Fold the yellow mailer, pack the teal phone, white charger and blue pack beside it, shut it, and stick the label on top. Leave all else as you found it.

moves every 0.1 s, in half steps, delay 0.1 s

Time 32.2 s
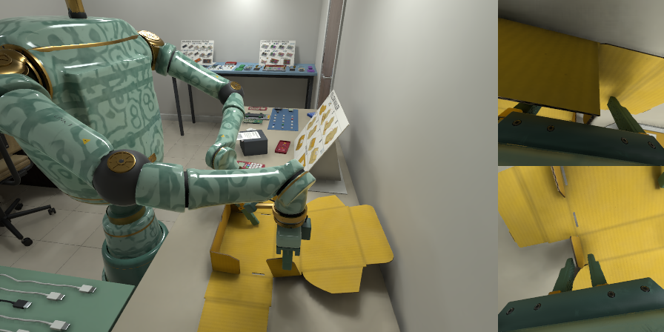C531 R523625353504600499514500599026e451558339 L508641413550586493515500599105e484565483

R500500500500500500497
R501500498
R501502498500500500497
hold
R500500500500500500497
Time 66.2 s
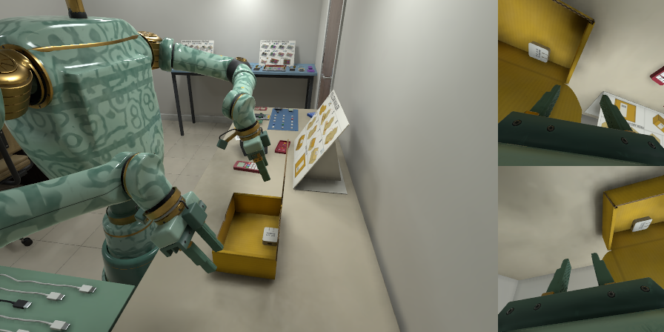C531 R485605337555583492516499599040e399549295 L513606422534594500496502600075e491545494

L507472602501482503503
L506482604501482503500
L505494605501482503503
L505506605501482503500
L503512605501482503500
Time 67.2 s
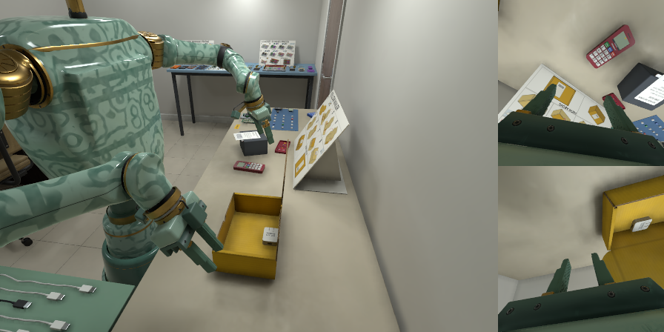C531 R485604337555583492516499599040e399549295 L516604478529595509464502593089e472539539

L502516602499484502503
L504516603499484502500
L504514603499482502503
L502514604499482502500
L502516604499484502503
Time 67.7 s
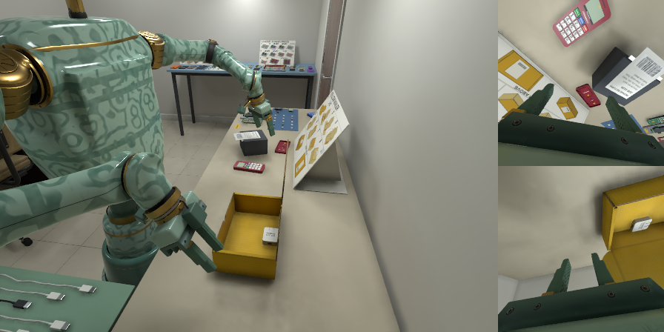C531 R485604337555583491516500599040e399549295 L517609509525596513448502585098e454536554

L504516603501484503500
L504518603501482503503
L508522598500482500500
L511528597500482500503
L514534596499484502500
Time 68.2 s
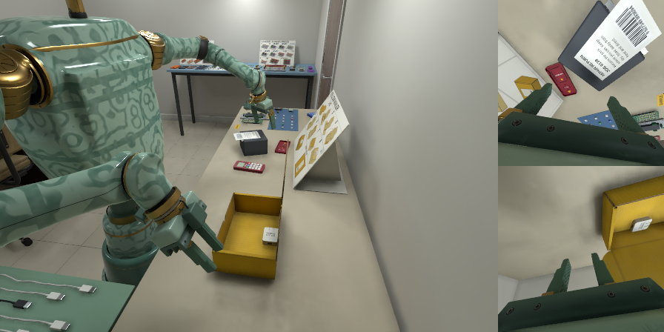C531 R485604337555583491516500599040e399549295 L518614535521596516436501577104e448534558

L516538595499484502503
L517540593500482500500
L515538588502484501500e523510488
L509522552502492501500
L505504518
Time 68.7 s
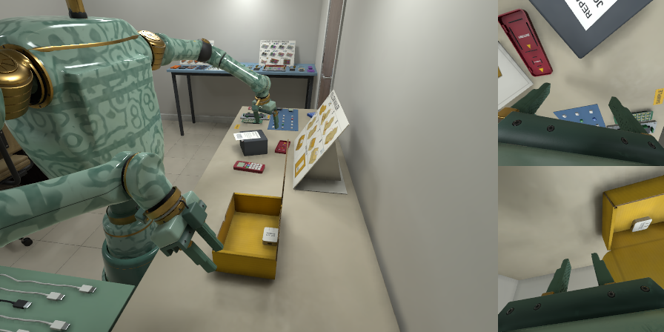C531 R485604337555583491516500599040e399549295 L523625563517597519424500565110e451537556

hold
L499498497
hold
hold
hold
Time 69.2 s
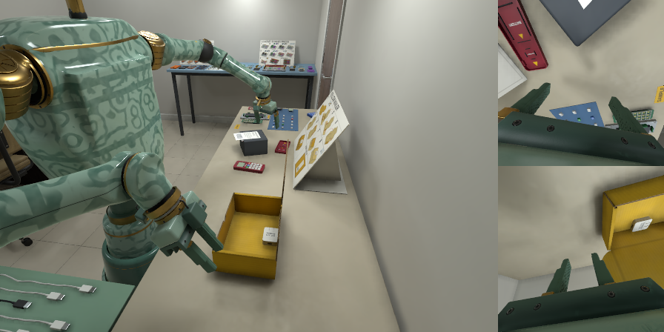C531 R485604337555583491516500599040e399549295 L523625563517597520424500565110e451537556

hold
hold
L499500497
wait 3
B500501499
B499505497
B497512495
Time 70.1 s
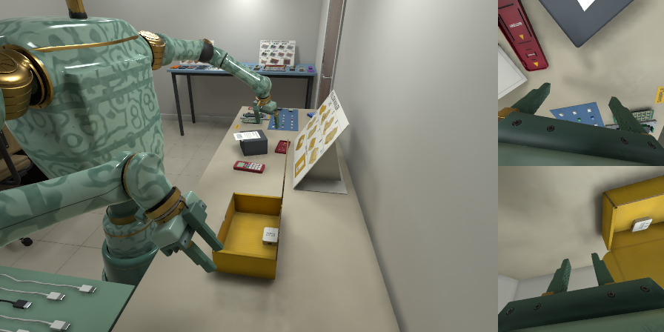C531 R485604337555583491516500599040e399549295 L523626563517597520424500565110e451537556

B496518492
B495523489
B493528486
B492532483
B491537481
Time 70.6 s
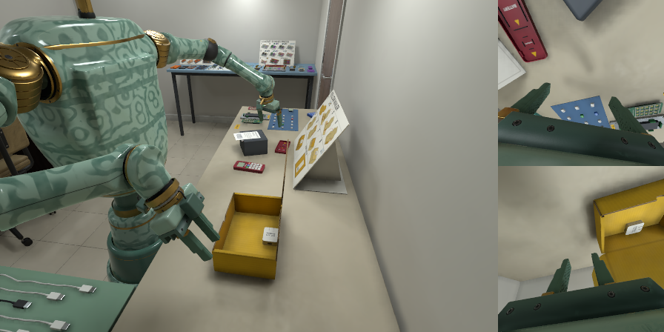C531 R482605345555583489520500598040e395549306 L528626569518597519426500568110e456537564

B491540480
B491543479
B490545478
B489546478
B490546478
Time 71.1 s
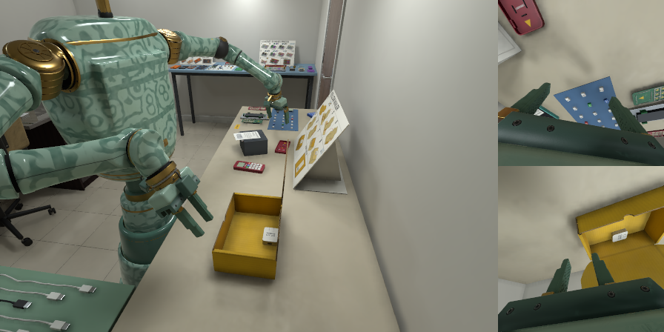C531 R476605361554583485527500596040e386549329 L540626581519597518432500573110e467537582

B490545478
B490543478
B491541480
B491538481
B492534483
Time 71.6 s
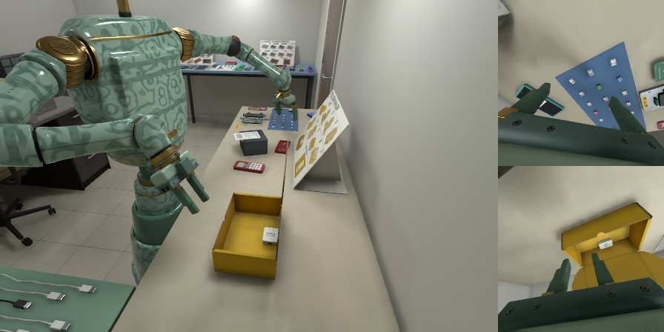C531 R471604379552583481535500594040e379549355 L553626593520597516438500579110e481537600

B493529486
B495524488
B496519491
L499498497500498500500 B497513494
B498507496
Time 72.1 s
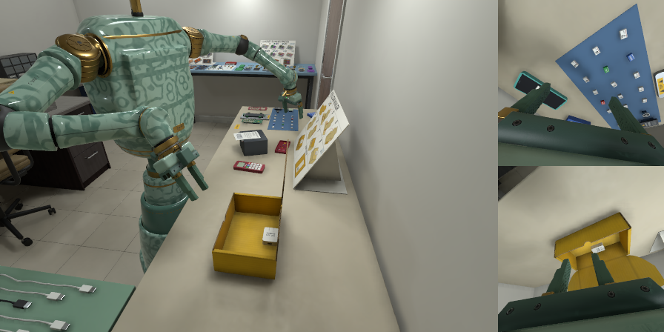C531 R469604390551583478540500592040e376549371 L561626600521597515442500582110e490537610

B499504498
B498505498
B495509495
B492514492
B489519489
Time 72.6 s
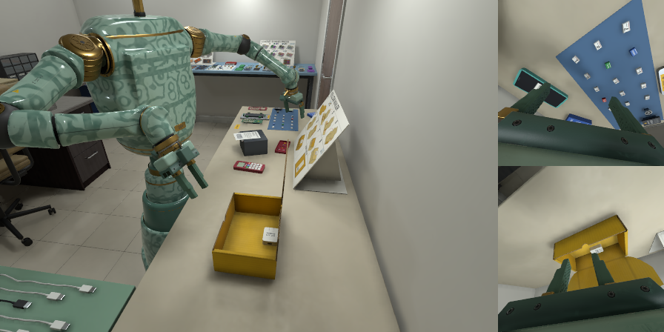C531 R467605394551583477542499591040e373549377 L564625601521597515443500582110e493537615

B487524487
B485528485
B484531483
B482534481
B481537480
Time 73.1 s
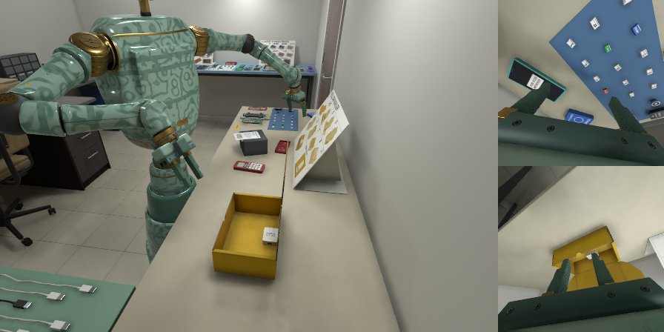C531 R462604405550583475546500589040e368549392 L569626608522597514447500585110e498537624

B480539479
B479539479
B479540478
B479540478
B480539479
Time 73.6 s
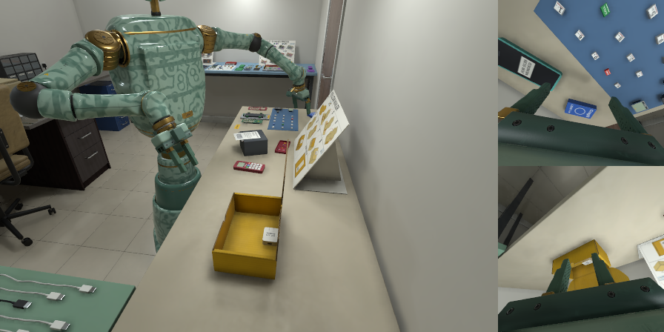C531 R455604425548583471553500585040e360549419 L577625618523597512454500589110e508537640

B481537480
B482535481
B483532483
B485528485
B487524487
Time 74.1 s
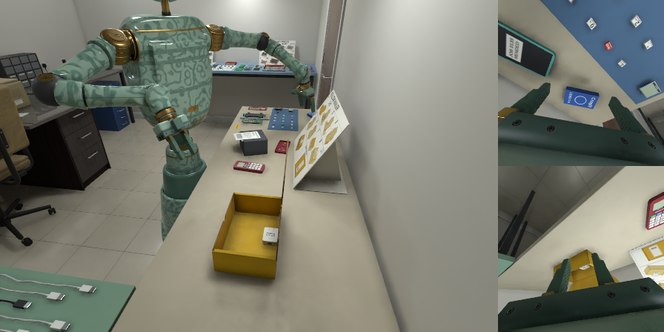C531 R450604443545583467559500581040e354549445 L586626627524597510461500592110e519537653

B489520489
B492515492
B495510495
hold
hold
